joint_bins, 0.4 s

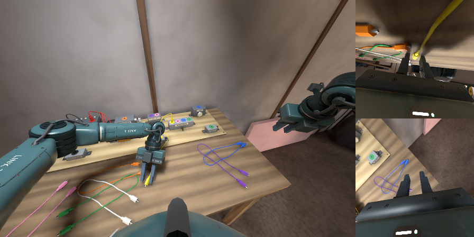R joints 83 82 -71 121 -105 86 -126, 436 -384 214, 41 -11 -91, -26 -97 0, 26. L joints 76 22 -102 80 -68 102 -134, 346 125 19, -69 16 -71, -22 -97 0, 26. Torso joints 392. Base. Head 0 38. Camera 116 0 513, 79 0 -62, 0 -100 0

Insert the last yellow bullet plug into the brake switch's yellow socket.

128 128 128 128 128 128 128 60 127 127 128 126 127 128 127 0 128 128 128 128 128 128
